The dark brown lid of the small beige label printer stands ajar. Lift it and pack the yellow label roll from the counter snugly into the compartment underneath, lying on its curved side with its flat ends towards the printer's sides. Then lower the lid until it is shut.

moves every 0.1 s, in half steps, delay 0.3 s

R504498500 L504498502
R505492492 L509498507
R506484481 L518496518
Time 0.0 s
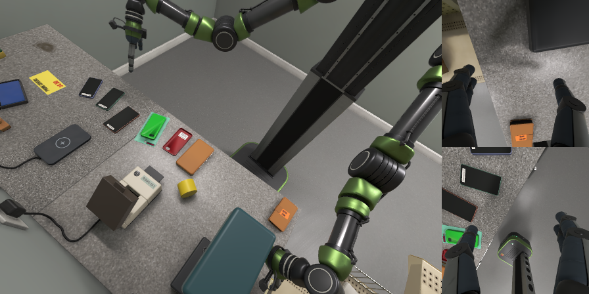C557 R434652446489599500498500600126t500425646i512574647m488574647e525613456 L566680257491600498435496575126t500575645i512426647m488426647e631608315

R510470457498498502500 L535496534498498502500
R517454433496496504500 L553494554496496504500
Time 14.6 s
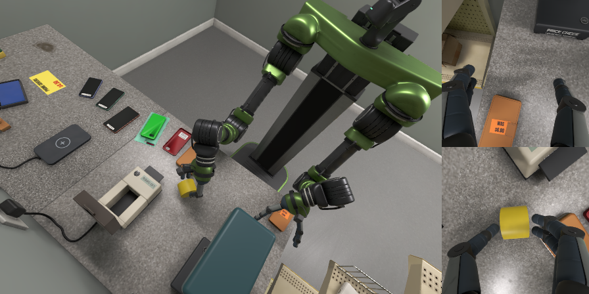C557 R504678319473596489461500592051t500465645i512534646m488534646e550683393 L582673284473580447414504551126t500575645i512426647m488426647e642701338

Rt500499500i500499500m500499500
R502496502t500507498i500495499m500495499
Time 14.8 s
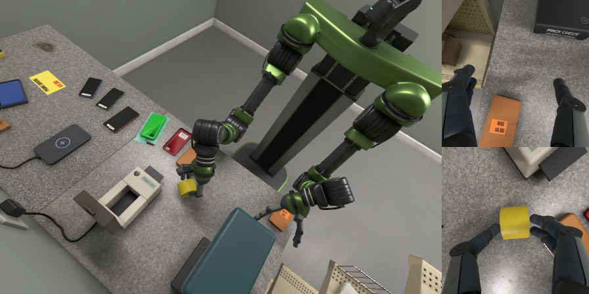C557 R504678319473596489461500592046t500468645i512531646m488531646e550683393 L582673284473580447414504551126t500575645i512426647m488426647e642701338

R502486502t500515496i500490498m500490498
R500470500t500521493i500485496m500485496
R494444499498498502500t500519494
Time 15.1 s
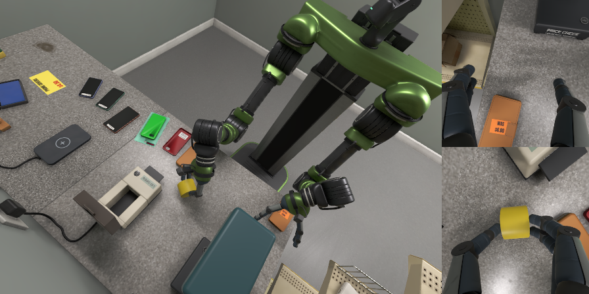C557 R504678319473596489461500592044t500468646i512530647m488530647e550683393 L582673284473580447414504551126t500575645i512426647m488426647e642701338

R486424497498494502500i500484496m500484496
R463414492496486504500t500518495
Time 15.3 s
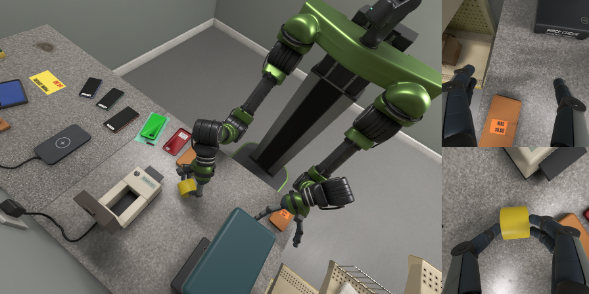C557 R504677319473596489461500592041t500471645i512529646m488529646e549682392 L582673284473580447414504551126t500575645i512426647m488426647e642701338

R435416485494478503500
R408432479491470505500
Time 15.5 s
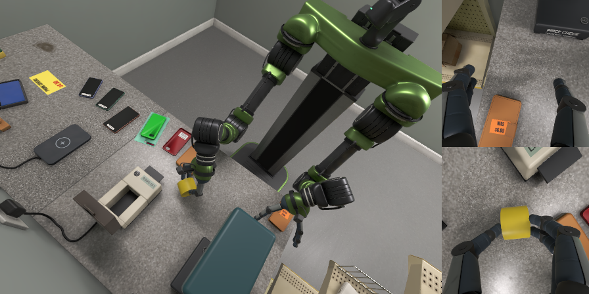C557 R503673319473596489461500592041t500472644i512529646m488529646e548679390 L582673284473580447414504551126t500575645i512426647m488426647e642701338

R390450473491464507500
R378468470489460509500
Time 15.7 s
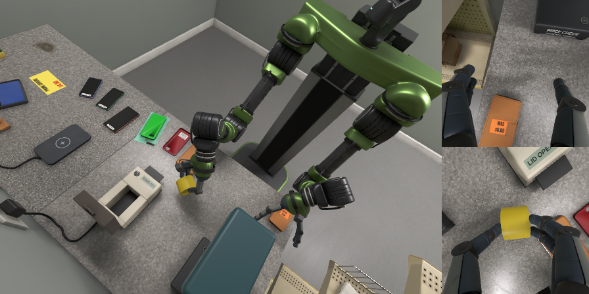C557 R500666318473595487458500591041t500472644i512529646m488529646e544673389 L582673284473580447414504551126t500575645i512426647m488426647e642701338

R374478469489458511500
R372486469487458513500
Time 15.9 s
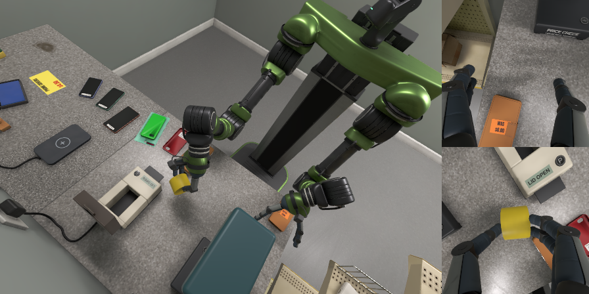C557 R493661316473595483450502587041t500472644i512529646m488529646e538667388 L582673284473580447414504551126t500575645i512426647m488426647e642701338

R374494469486460515500
R384500470488462515500
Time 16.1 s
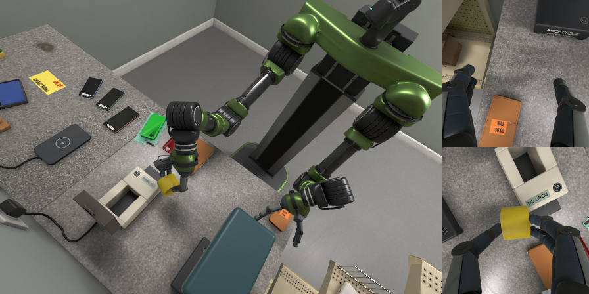C557 R483659313473594477441502580041t500472644i512529646m488529646e532660388 L582673284473580447414504551126t500575645i512426647m488426647e642701338

R400506474490466515500
R424506480493474511500
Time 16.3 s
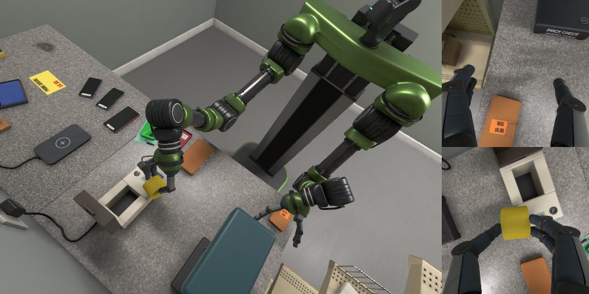C557 R473658310473592471432503573041t500472644i512529646m488529646e527652389 L582673284473580447414504551126t500575645i512426647m488426647e642701338

R449506487493482509500
R470502495
